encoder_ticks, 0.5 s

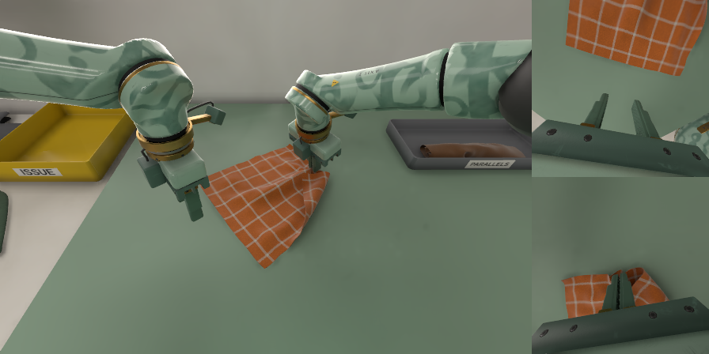R joints 117 9 -126 69 -103 78 89, 645 -118 884, 24 -18 -95, -79 -60 -8, 2. L joints 128 32 -115 111 -98 87 -6, 465 131 954, 0 1 -100, -79 -61 0, 42. Torso joints 248. Base. Head 0 44. Camera 188 0 1285, 72 0 -69, 0 -100 0
3376,2147,611,2832,876,2931,3057,2,3508,2411,735,3308,937,3039,1974,42,248,0,0,2048,2048,2548

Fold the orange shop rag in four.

3380,2149,611,2835,877,2933,3057,0,3428,2278,736,3148,938,3000,1971,42,246,0,0,2048,2047,2550
